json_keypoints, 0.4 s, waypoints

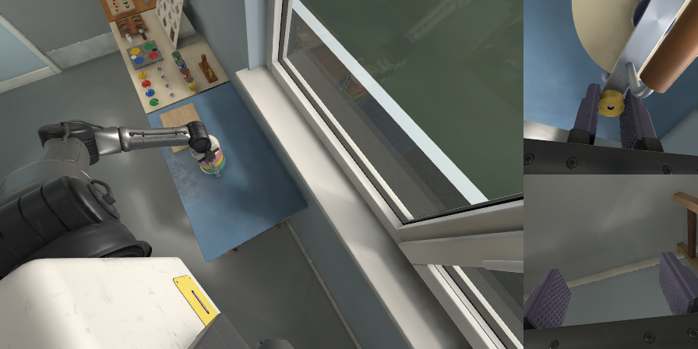R -288 -111 166, 0 0 -100, 42 91 0, 94. L 304 472 204, 0 0 -100, 100 -7 0, 24. Base. Head 46 69. Camera 198 40 1001, 25 26 -93, 72 -69 0
{"right": {"points": [-287.9, -110.6, 285.9, -311.7, -162.6, 166.0, -263.5, -59.3, 165.8]}, "left": {"points": [304.1, 472.0, 324.3, 326.0, 470.1, 204.2, 281.7, 473.3, 204.3]}, "base": [0.0, 0.0, 0.000], "head": [0.809, 1.201]}

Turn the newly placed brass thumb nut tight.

{"right": {"points": [-287.8, -110.4, 286.0, -311.7, -162.4, 166.1, -263.5, -59.1, 165.9]}, "left": {"points": [304.0, 471.9, 324.2, 316.2, 455.8, 204.2, 292.4, 488.9, 204.2]}, "base": [0.0, 0.1, 0.000]}
